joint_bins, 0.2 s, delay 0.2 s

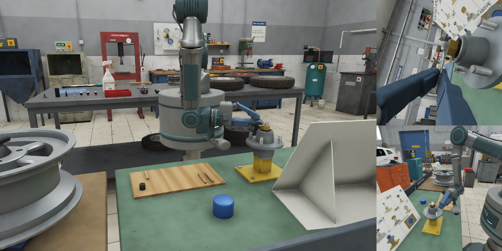R joints 35 61 129 94 88 83, 473 -9 185, 63 78 -4, -7 0 -100, 2. Torso joints 262. Base. Camera 1096 -707 418, -82 51 -27, 53 85 0

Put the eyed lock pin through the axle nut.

126 127 125 130 128 132 1 128 128 128 128
